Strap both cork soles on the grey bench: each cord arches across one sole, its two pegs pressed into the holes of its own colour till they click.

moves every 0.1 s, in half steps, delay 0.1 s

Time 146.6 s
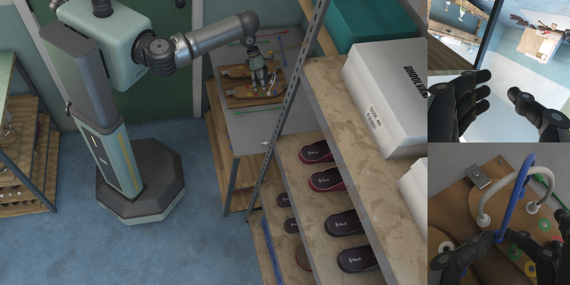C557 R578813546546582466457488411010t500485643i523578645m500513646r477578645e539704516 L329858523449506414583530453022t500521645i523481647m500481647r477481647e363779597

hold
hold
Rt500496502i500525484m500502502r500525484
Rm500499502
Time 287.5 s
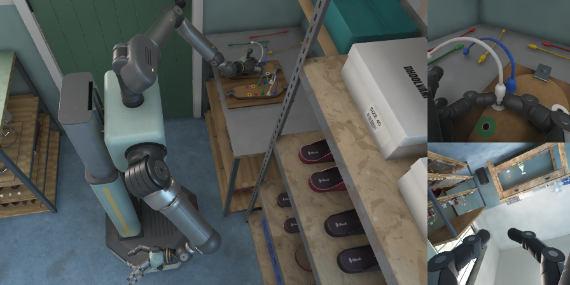C557 R422880345400506493505470405022t500479645i523603629m500519647r477603629e505800340 L573815580572535560563501423006t500513629i523422645m500490632r477422645e465738568

hold
Lm500532471
hold
hold
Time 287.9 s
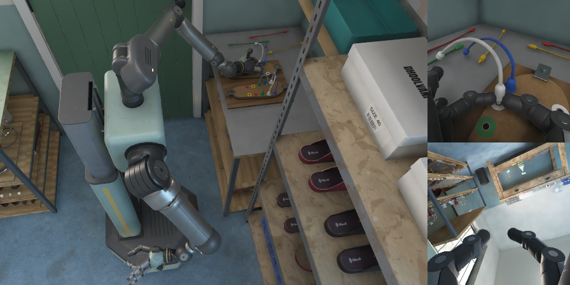C557 R422880345400506493505470405022t500479645i523603629m500519647r477603629e505800340 L573815580572535560563501423006t500513629i523422645m500490632r477422645e465738568

L496494498
L496486498
L496478498
L498476500t500482486i500502501m500528476r500502501
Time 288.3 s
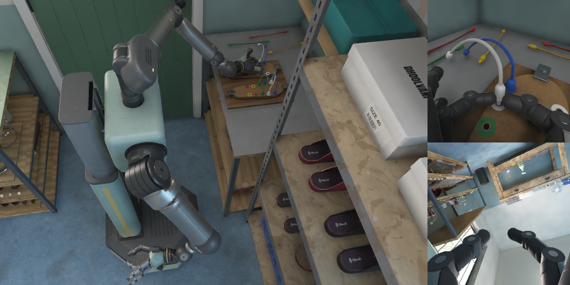C557 R422879345400506493505470405022t500479645i523603629m500519647r477603629e505800340 L572814580572536560563502423006t500513629i523422645m500490632r477422645e463738569

L504480504490500496500t500485489i500505502m500524481r500505502
L508486508480500491500t500489492i500505502m500519486
L509494512474500489500t500490493i500502501m500517488r500502501
L509498512476500489500i500499499r500499499
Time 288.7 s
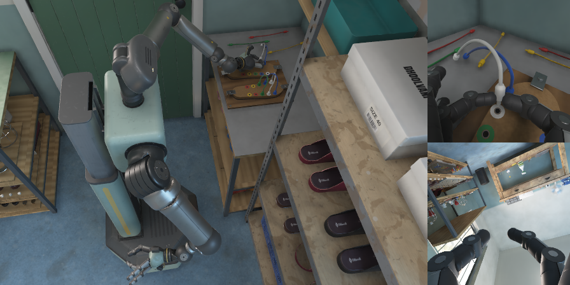C557 R422879345400506493505470405022t500479645i523603629m500519647r477603629e505800340 L574811582574538556563491423006t500513629i523426647m500490632r477426647e459737570

L504498508486500493500
Li500497499r500497499
hold
hold
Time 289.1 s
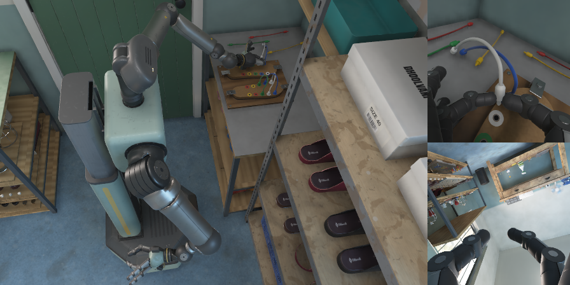C557 R422879345400506493505470405022t500479645i523603629m500519647r477603629e505800340 L575811583575540552563482424006t500513629i523425646m500490632r477425646e458737570

hold
hold
hold
L500478500
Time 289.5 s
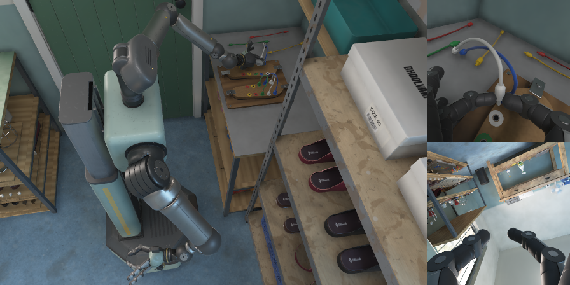C557 R422879345400506493505470405022t500479645i523603629m500519647r477603629e505800340 L575811583575540553563482424006t500513629i523423646m500490632r477423646e458737570

L500454504
L503430512
L507416520
L513410531
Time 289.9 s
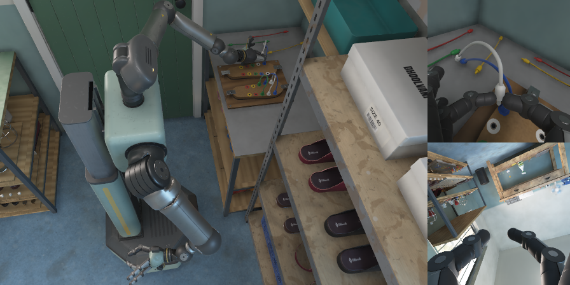C557 R422879345400506493505470405022t500479645i523603629m500519647r477603629e505800340 L576800585575540553563482424006t500513629i523423646m500490632r477423646e453734571

L518410539
L524416545
L526426545m500518487e512480497
L526438543e522478499
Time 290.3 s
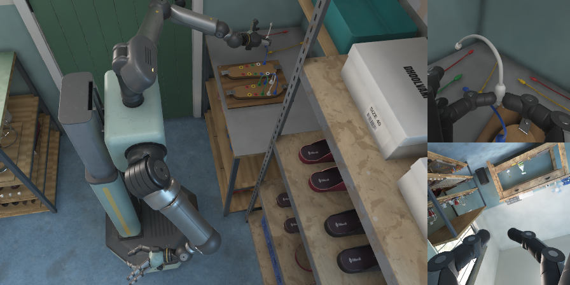C557 R422879345400506493505470405022t500479645i523603629m500519647r477603629e505800340 L581783594575540552562482424006t500513629i523423646m500490632r477423646e452730571

L524454537500498500500
L519468527
L513478517
L504488508
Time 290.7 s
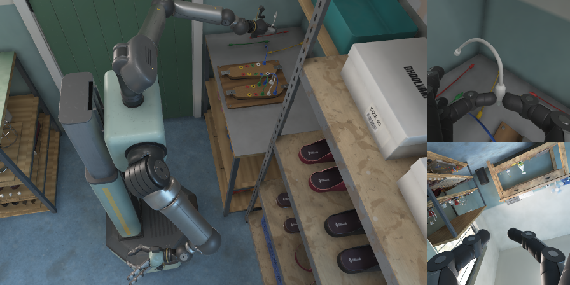C557 R422879345400506493505470405022t500479645i523603629m500519647r477603629e505800340 L586774602575540553563482424006t500513629i523423646m500490632r477423646e456728571

L500494500500500498500
hold
hold
hold
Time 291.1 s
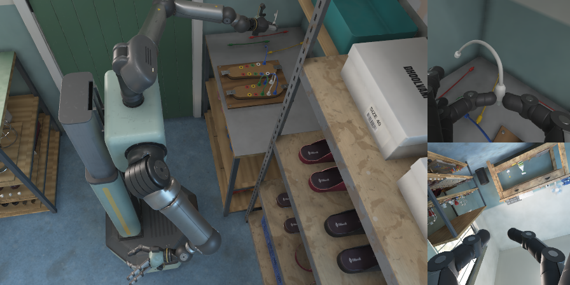C557 R422879345400506493505470405022t500479645i523603629m500519647r477603629e505800340 L586773603575540553563482424006t500513629i523423646m500490632r477423646e456728571

hold
hold
R498496498 L498494498
R498484498e500484500 L498482498e504484500
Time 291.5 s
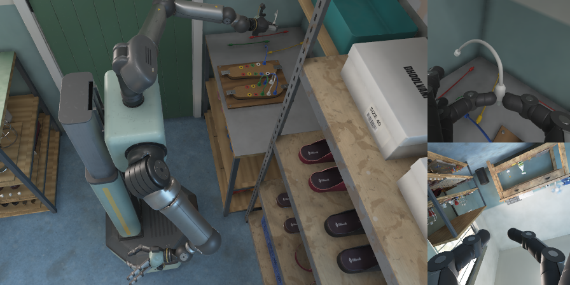C557 R422879345400506493505470405022t500479645i523603629m500519647r477603629e505800340 L586773602575540553563482424006t500513629i523423646m500490632r477423646e456728571

R500470500e500468504 L498464498e504466500
R500456500e502456500 L498450498e504456500
R498446498e504450490 L498444498e502454500
R500450498e504452494 L498448498e502456500
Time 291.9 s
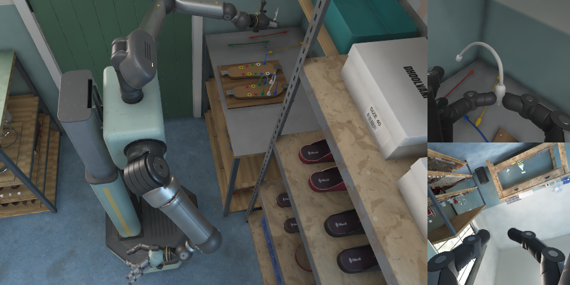C557 R422871344400506493505470405022t500479645i523603629m500519647r477603629e505791338 L586765603575540553563482424006t500513629i523423646m500490632r477423646e456719571

R500458500e502458502 L498454496t500491494m500518486e504458500
R500462500e500460504 L498458498e504458500
R498460498e500460502 L498458498e504460500
R498460498e500460504 L498456498e504458500
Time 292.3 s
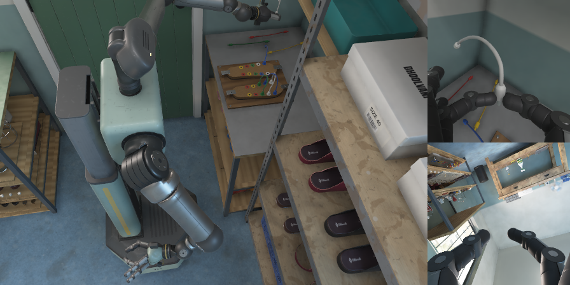C557 R422862345400506493505470405022t500479645i523603629m500519647r477603629e505781338 L586756603575540553563482424004t500514629i523423646m500492630r477423646e456710571

R498472498e495468514 L498468498t500490494i500499499m500511494r500500499e504460498
R500486500e495484514 L498482498t500501502i500480488m500496505r500480488e506476498
R498504500e502506496 L498504498t500498502i500474483m500499505r500474483e502510500
R498508498 Lt500496501m500499503r500477485
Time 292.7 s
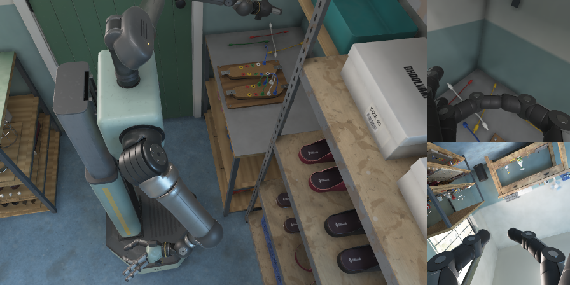C557 R422857345400507493505470405022t500479645i523603629m500519647r477603629e505778340 L586751603575540553563482424000t500511628i523414641m500496628r477414641e456706571

Li500489491
Lt500494496i500499499m500509495r500499499
Lt500489492i500506505m500517488r500504503
Lr500507505 B500501499
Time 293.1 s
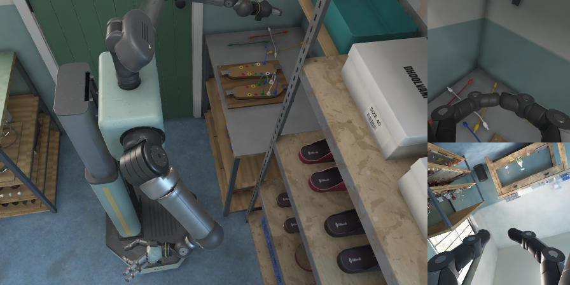C557 R422858345400506493505470405022t500479645i523603629m500519647r477603629e505778339 L586752603575540553563482424000t500509630i523399630m500495631r477398630e456707571

Lt500494496i500506505m500509494r500506505 B497503494
Lt500499498i500506505m500503498r500506505 B493508485
Lt500501499i500507505m500501499r500507505 B489514476
Li500507504m500501499r500507505 B486520467
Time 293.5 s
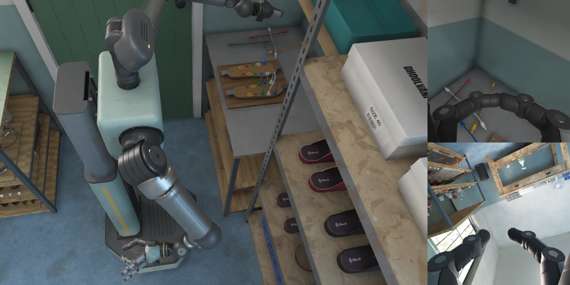C557 R418858347400506496502470404022t500479645i523603629m500519647r477603629e499778339 L590752599577540550560482422000t500509629i523406636m500496630r477406636e459707572

Li500501501m500501499r500503502 B482525458
Li500501500r500502501 B479530451
L498498500r500500499 B476534444
Li500499499 B473539436
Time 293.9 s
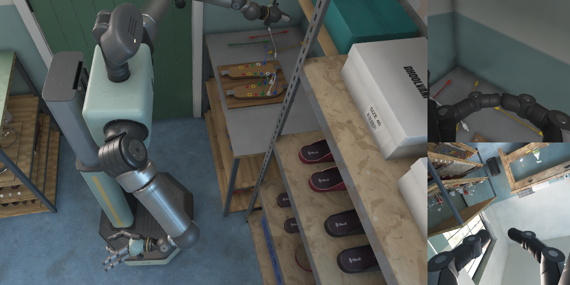C557 R398858360401506509489470405022t500479645i523603629m500519647r477603629e475778341 L602751587583540540550482415000t500510629i523410639m500495630r477411639e470707578

Li500499499 B472541431
Lr500498499 B470544427
B469546424
B468547422
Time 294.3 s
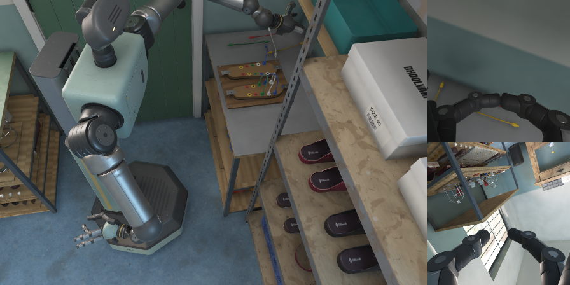C557 R373858381404506527472470409022t500479645i523603629m500519647r477603629e449778348 L616751567589540524533482407000t500510628i523410638m500495630r477410638e482707582

B467549419
B467549418
Lm500502499 B468548420
B468547423
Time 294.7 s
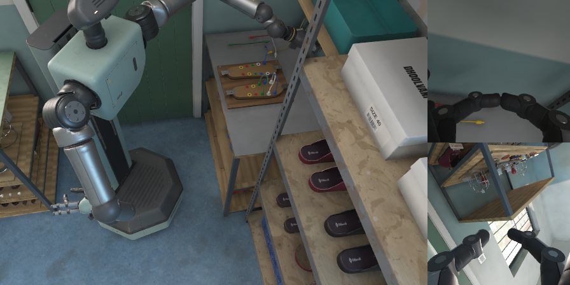C557 R348858416414506550451470418022t500479645i523603629m500519647r477603629e414778365 L628751537592540502510482402000t500510628i523410638m500495630r477409638e503707584

B469545425
B471543428
B474539435
Lt500498499 B475536440
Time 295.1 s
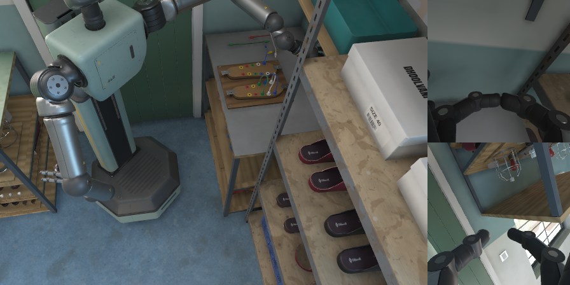C557 R332858457429507570432470433022t500479645i523603629m500519647r477603629e380778394 L634751505589540479485482403000t500510628i523410638m500495630r477409638e526707581

B478531448
B481526455
B484521463
B487516472
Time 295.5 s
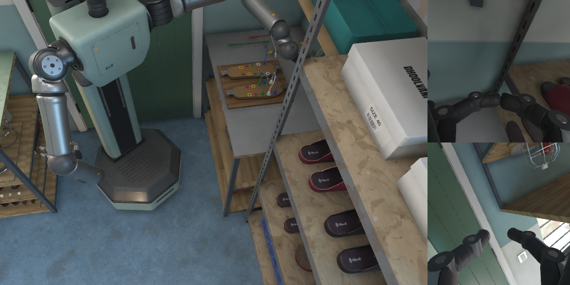C557 R327858484440506580422470444022t500479645i523603629m500519647r477603629e366778412 L633752484585540465470482406000t500510628i523410638m500495630r477409638e537707576

B491511481
B496506490
hold
hold
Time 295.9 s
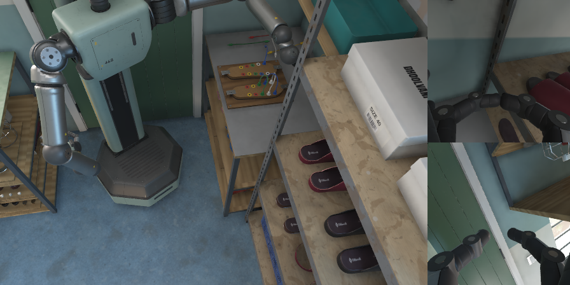C557 R326858493444506583420470448022t500479645i523603629m500519647r477603629e363778418 L632751478583540461466482408000t500510628i523410638m500495630r477409638e539707575

hold
hold
hold
hold
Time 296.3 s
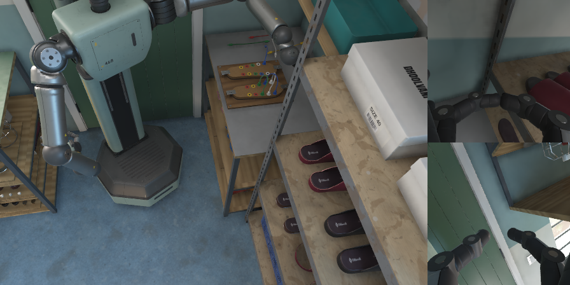C557 R326858492444506583420470448022t500479645i523603629m500519647r477603629e363778417 L632752478583540461466482408000t500510628i523410638m500495630r477409638e539707575

hold
hold
hold
L496498504
L493510520504498506500
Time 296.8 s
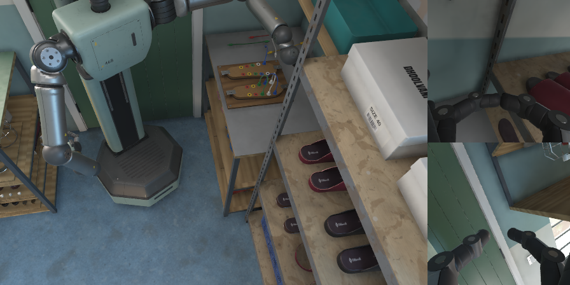C557 R326858492444506583420470448022t500479645i523603629m500519647r477603629e363778417 L632752478583540461466482408000t500510628i523410638m500495630r477409638e539707576

L486522539507494514500
L473532565509490524500
L460538584507488530500
L452540596507488532500
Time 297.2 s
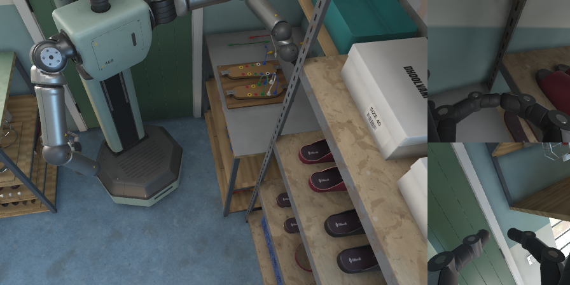C557 R326858492444506583420470448022t500479645i523603629m500519647r477603629e363778417 L628758489579552468473482405000t500510628i523410638m500495630r477409638e537708582

L450540598507488532500
L448540598505488532500
L446540598505488530500
L446540598507488530500
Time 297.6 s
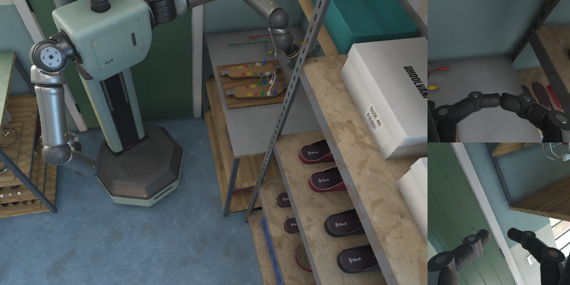C557 R326858492444506583420470448022t500479645i523603629m500519647r477603629e363778418 L617768510567570476486481403000t500510628i523410638m500495630r477409638e531711593

L444540600507486530500
L444538600505486530500
L444540600507486530500
L446538600507486528500e471518531
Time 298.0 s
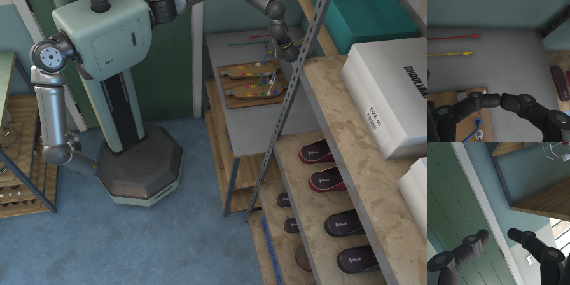C557 R326858492444506583420470448022t500479645i523603629m500519647r477603629e363778417 L605777532552584485499483401000t500510628i523410638m500495630r477409638e524714603

L448538598507486528500e473520531
L450540600507486528500
L450540600507488526500e473500529
L450540600507488524500e473484529
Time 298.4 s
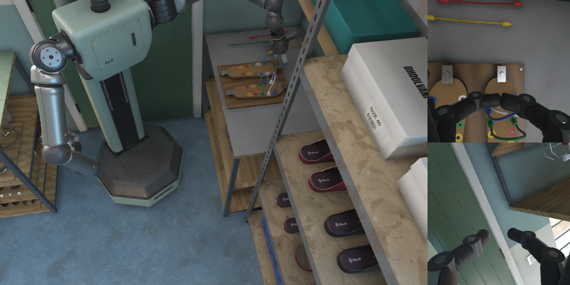C557 R326858492444506583420470448022t500479645i523603629m500519647r477603629e363778418 L594786553534594494513489401000t500510628i523410638m500495630r477409638e518717610

L452540600507488524500e475472527
Re500500498 L454540598507488524500e477464521
Re500500496 L454540600507490522500e481458515
L452544600507492522500e484456511
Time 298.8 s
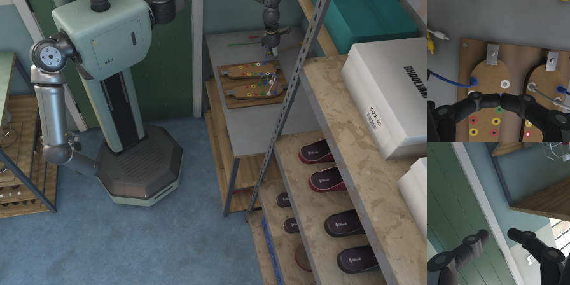C557 R326858492444506583420470448022t500479645i523603629m500519647r477603629e363778417 L584796576517599501523497403000t500510628i523410638m500495630r477409638e512709615

L452544596505492522500e490466506
L448546596503492524500e494484504
L444550592501494526500e500498500
L438554583497498528500e506500494
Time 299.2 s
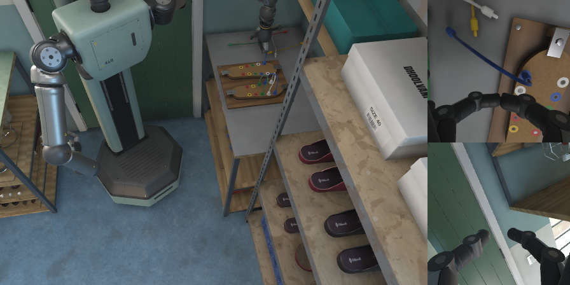C557 R326858492444506583420470448022t500479645i523603629m500519647r477603629e363778418 L573806597499600505528505404000t500510628i523410638m500495630r477409638e510705616

L427556573495500532500e515508489
L418554553495502534500e519514487
L416554534493504534500
L423544515493508530500
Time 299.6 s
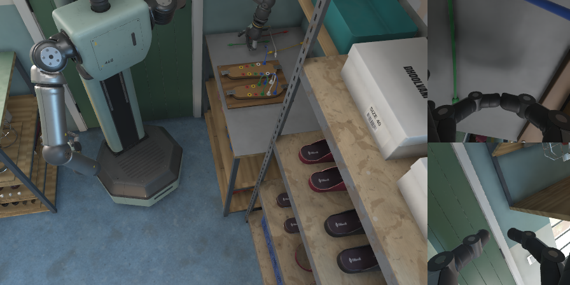C557 R326858492444506583420470448022t500479645i523603629m500519647r477603629e363778417 L556819611475597501526508404000t500510628i523410638m500495630r477409638e514707613

L434532497495510524500
L452518488497510516500
L471508485500510510500
L485502487i500501501
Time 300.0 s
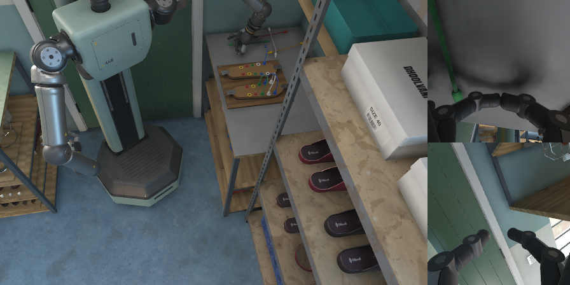C557 R326858492444506583420470448022t500479645i523603629m500519647r477603629e363778417 L544825611460592500518508402000t500510628i523408637m500495630r477409638e517709610

hold
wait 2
Lt500500499i500501501m500501500r500499499
Lt500505500i500497498m500494500r500495496
Lt500510500i500496497m500487501r500490493
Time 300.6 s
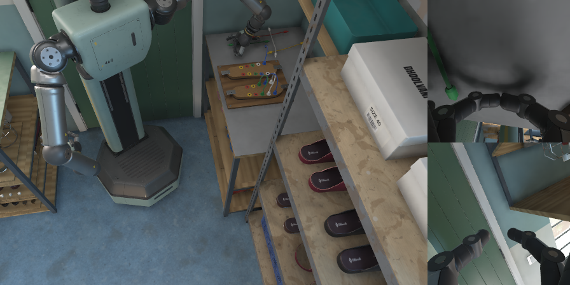C557 R326858492444506583420470448022t500479645i523603629m500519647r477603629e363778417 L543825610459591501516509402000t500510628i523407637m500495630r477409638e518709610

Lt500511501i500495496m500485501
Li500495496r500493494
Li500494495r500497497
Lt500502500m500498500
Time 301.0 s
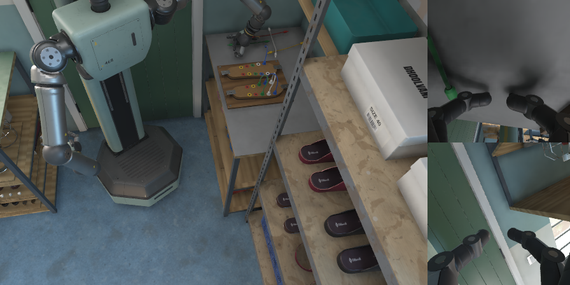C557 R326858492444506583420470448022t500479645i523603629m500519647r477603629e363778417 L543825610459591501516508402021t500520629i523401632m500481631r477399631e517709610

hold
L498492500t500499500m500501500r500497498
L498484500t500499500
L498476500r500496496
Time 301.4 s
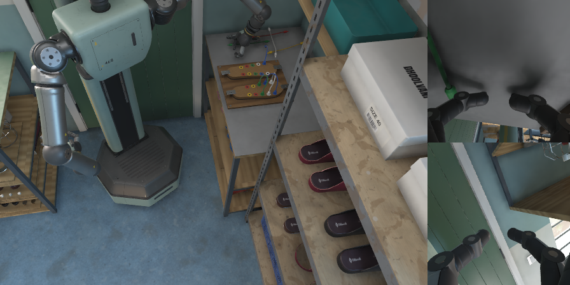C557 R326858492444506583420470448022t500479645i523603629m500519647r477603629e363778417 L543824610459591501516508402023t500521629i523398629m500481631r477400632e517709611

L496468502r500498498
L496466500
L496470500e496480502
L498480500
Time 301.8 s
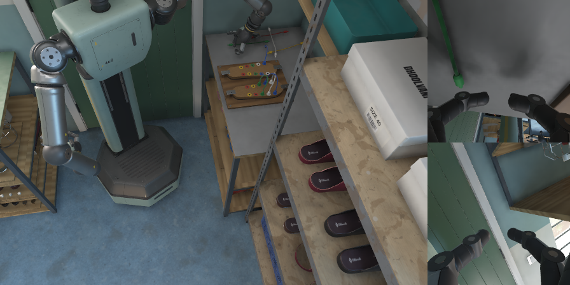C557 R326858492444506583420470448022t500479645i523603629m500519647r477603629e363778417 L543818610459591501516508402022t500521629i523398629m500481631r477398629e515705612

L498490500
hold
hold
B501500501
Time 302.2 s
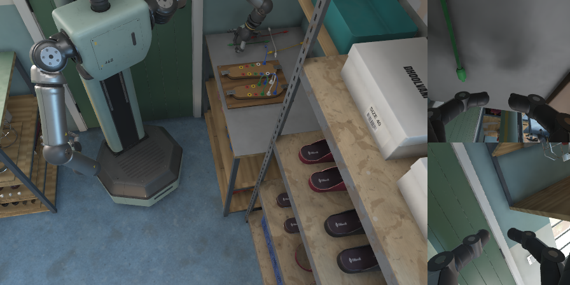C557 R326858492444506583420470448022t500479645i523603629m500519647r477603629e363778418 L543816610459591501516508402022t500521629i523398629m500481631r477397629e515704612

B507499506
B519498515
B533497525
B545496533
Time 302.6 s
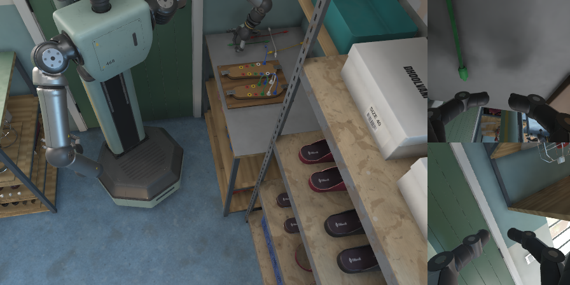C557 R331858484441507580422470445022t500479645i523603629m500519647r477603629e372778410 L543816610459591499520508402022t500521629i523398629m500481631r477397629e515704611

B554495540
B559495544
B559495545
B555496542
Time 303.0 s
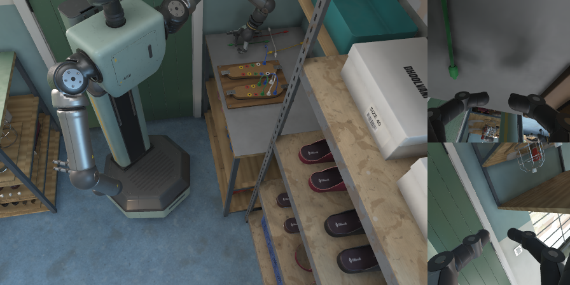C557 R353858454431506572430470435022t500479645i523603629m500519647r477603629e401778387 L546816606459591494533508406022t500521629i523398629m500481631r477397629e518704605

B549496537
B540497531
B529497523
B515498512
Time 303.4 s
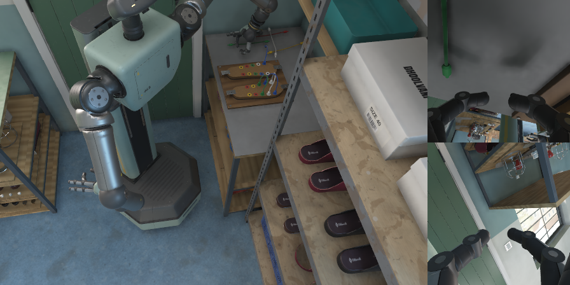C557 R370858435424506565436470429022t500479645i523603629m500519647r477603629e425778373 L548816605460591490542508410022t500521629i523398629m500481631r477397629e520704601

hold
hold
hold
hold
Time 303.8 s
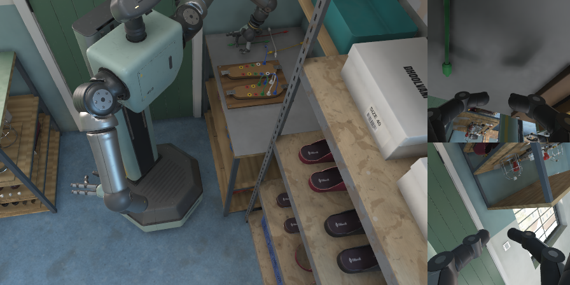C557 R370858434424507565437470429022t500479645i523603629m500519647r477603629e426778372 L547816606460591489542508410022t500521629i523398629m500481631r477397629e519704601

hold
hold
hold
hold
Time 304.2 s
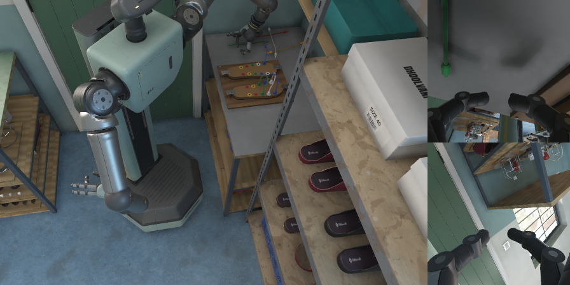C557 R371858434424506565437470429022t500479645i523603629m500519647r477603629e426778372 L548816605460591490542508410022t500521629i523398629m500481631r477397629e520704600

L498496504506488494500
L500492510512472491500e476478509
L501488518521454487500e463472512
L505484522525442487500
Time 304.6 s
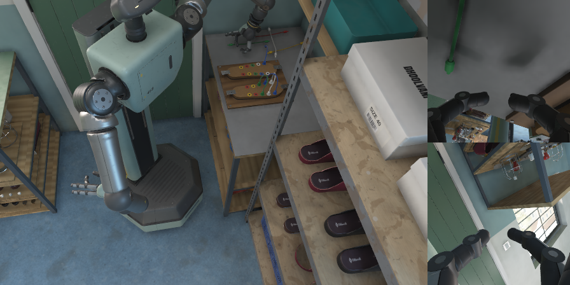C557 R371858434424506565437470429022t500479645i523603629m500519647r477603629e426778372 L548815608467594491560513421022t500521629i523398629m500481631r477397629e515701602

L509484526525434487500
L513484527525432487500
L515486527522430489500
L517486527520428491500e476510509
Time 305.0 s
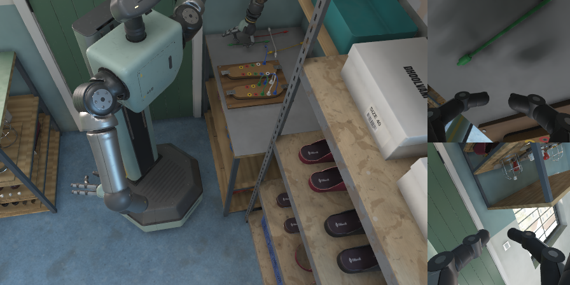C557 R371858434424506565437470429022t500479645i523603629m500519647r477603629e426778372 L551813612479598495589517457022t500521629i523398629m500481631r477397629e508698604

L519486529518428491500e476512509
L521486527518428491500e480510507
L521486527516428491500e490508504
L523486525516428491500e492512504
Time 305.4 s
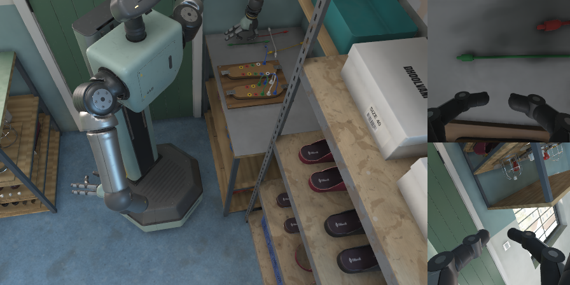C557 R371858434424506565437470429022t500479645i523603629m500519647r477603629e426778372 L556810619488599500598511517022t500521629i523398629m500481631r477397629e503701606

L525488527515426489500
L525488525513428489500
L525490527513426489500
L529490525513426487500
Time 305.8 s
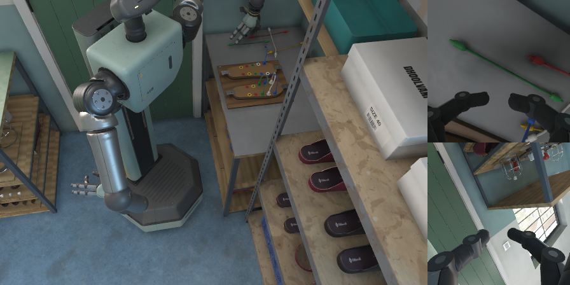C557 R371858434424506565437470429022t500479645i523603629m500519647r477603629e426778372 L563808625495600506574499567022t500521629i523398629m500481631r477397629e502703607

L529492525511428486500e500520502
L531492523509428484500e506524500
L531494523509428484500e506520500
L531494523509428482500e514518497
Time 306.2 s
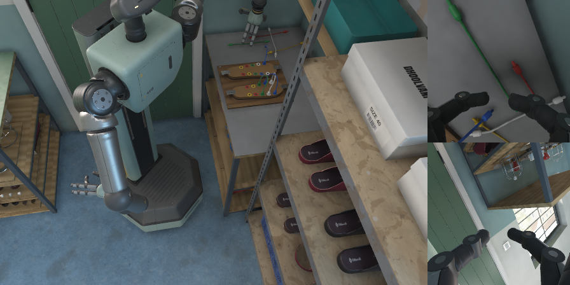C557 R371858434424506565437470429022t500479645i523603629m500519647r477603629e426778372 L570807631502599513528487595022t500521629i523398629m500481631r477397629e503707607

L533496525507428482500e514520497
L535498526507430480500
L537500526507430478500
L537500526505428478500
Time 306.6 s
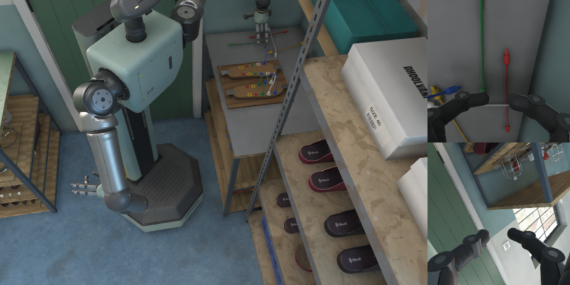C557 R371858434424506565437470429022t500479645i523603629m500519647r477603629e426778372 L578807637507598521472482594022t500521629i523398629m500481631r477397629e506711606

L537504528505430476500
L541506530505430474500
L541508532503432474500
L543512534501430472500e535526485
